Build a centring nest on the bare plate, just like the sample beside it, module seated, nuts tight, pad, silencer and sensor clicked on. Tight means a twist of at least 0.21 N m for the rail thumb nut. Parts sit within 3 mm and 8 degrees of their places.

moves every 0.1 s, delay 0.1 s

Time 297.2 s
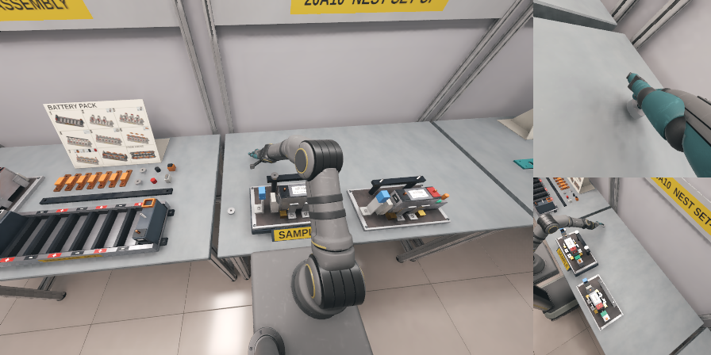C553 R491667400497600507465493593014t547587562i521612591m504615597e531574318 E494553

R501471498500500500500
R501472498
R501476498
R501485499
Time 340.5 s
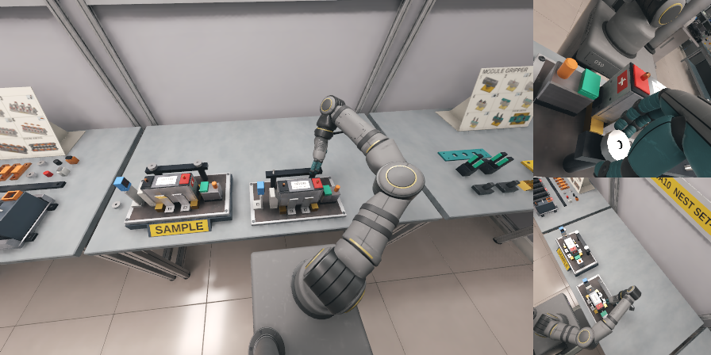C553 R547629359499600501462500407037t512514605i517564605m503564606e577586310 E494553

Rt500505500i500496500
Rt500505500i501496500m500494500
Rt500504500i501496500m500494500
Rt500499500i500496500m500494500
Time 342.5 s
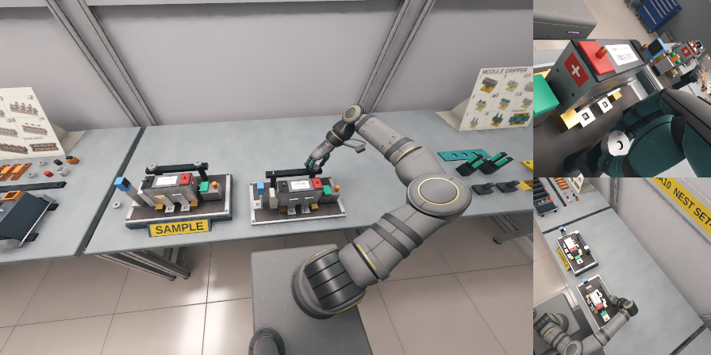C553 R546629359500600501402500482021t513520604i517554605m503554606e586574288 E494553

R500499502499570502500
R500499502499570501500
R500499502500570501500
R501499502500569501500
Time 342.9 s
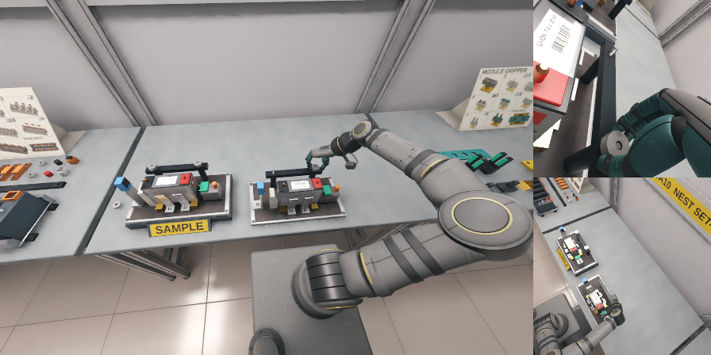C553 R546629360499600500418499558022t513520604i517554605m503554606e577559271 E494553

R501499502500567501500
R502499501500560501500e422467487
R502500501499552501500e434479494
R501501501499546501500
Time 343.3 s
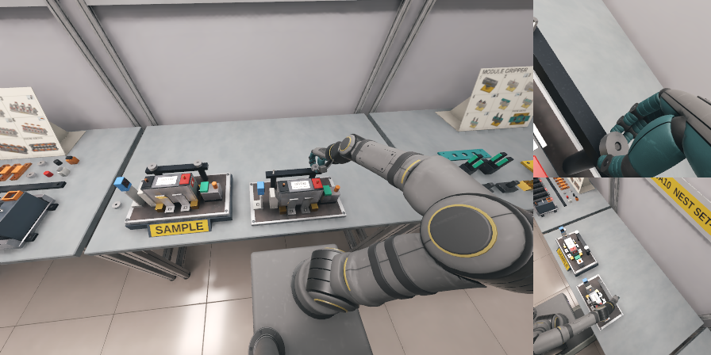C553 R547629360499600501479499598022t513520604i517554605m503554606e553546264 E494553

R501501501499543501500t500517496m501491497e464494502
R501501500499543501500t499515496i500491497m500492497
R501500500500544501500t499513497i500492498m500493497
R501500500500550500500t501515496i500491497m500492496
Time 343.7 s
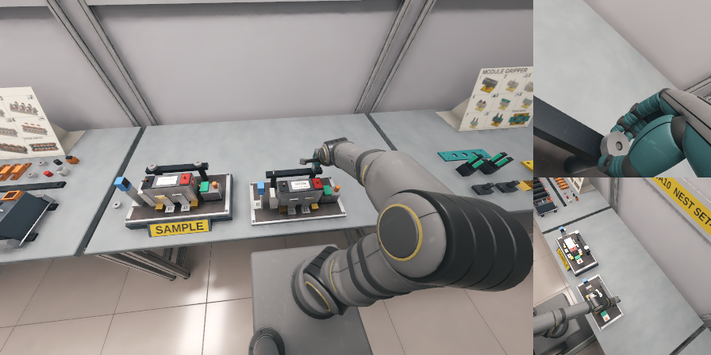C553 R546629360498600500528501596021t512520604i518554605m503554606e542545266 E494553

R502500500500558500500t501517496i499490497m501491496
R502500500500564500500t502517496i499489497e468504533
R502500500499568500500
R502499499499570499500i499490497
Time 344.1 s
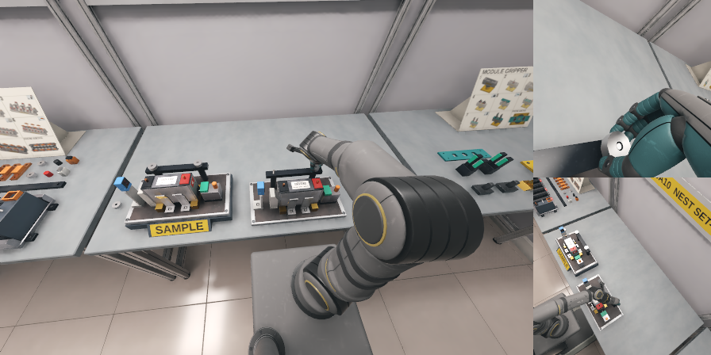C553 R547629360497600500579502562021t511519604i518553605m503554605e534545275 E494553

R501499499499572499500e426527546
R500499499500570499500
R499499499499570500500
R499499499499569501500t502520495i500492498m500493498
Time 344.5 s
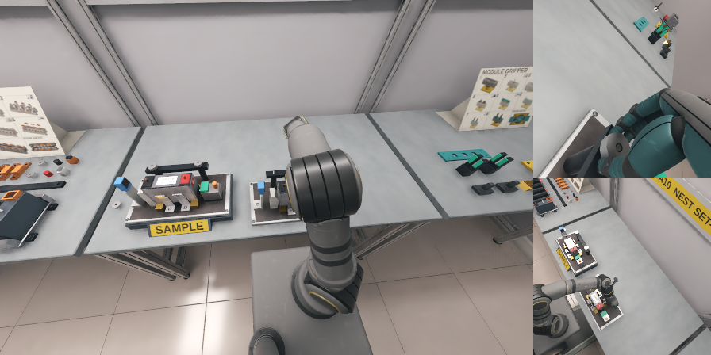C553 R548629360499600501599501486021t511518605i518552605m504553605e513555290 E494553

R498500499499569502500
R498500499499568502500
R498500499499568502500
R498500500499568502500e520527538
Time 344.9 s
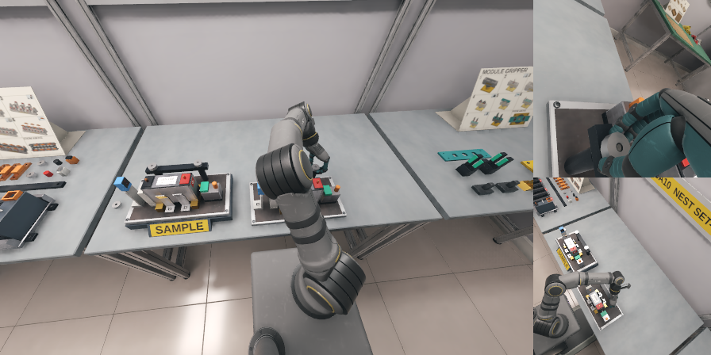C553 R548629360500600501560501420021t511519605i518553605m503554606e510568306 E494553

R498499500499568502500t504518495i499491497
R498499501499553502500
R499499501499532502500
hold
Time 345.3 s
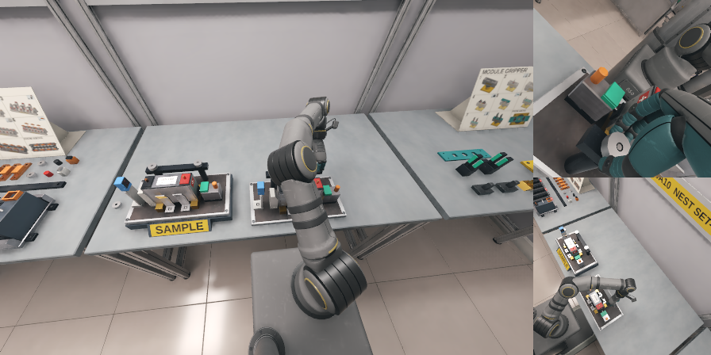C553 R547629359500600500494500400021t512520604i518553605m503554606e516573315 E494553

hold
R499499501501501501500
hold
hold
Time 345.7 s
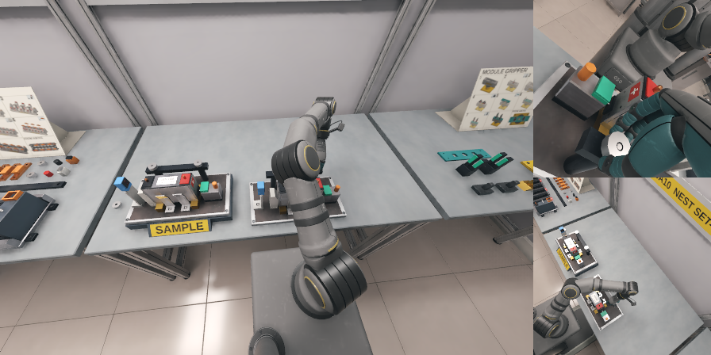C553 R547629359499600500487500401021t512520604i518553605m503554606e517574315 E494553

Rt502512497i499494498m500494498
Rt500503500i500499500m500499500
Rt500499500i500501500m500501500
Rt500499500i500501500m500502500
Rt500498500i500502500m500502500
Rt500498500i500502500m500502500
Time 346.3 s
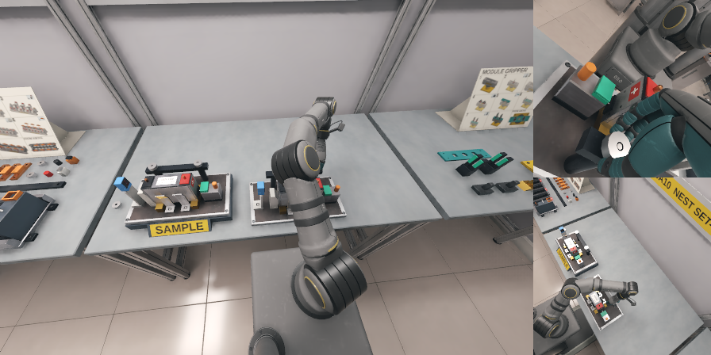C553 R547629359499600500487500401026t511517605i518556606m503556606e516574315 E494553

Rt501494500i500509500m500508500
Ri500511499m501508499
Rt501498500i499508500
Ri499503500
R500499501500498500500m500501500
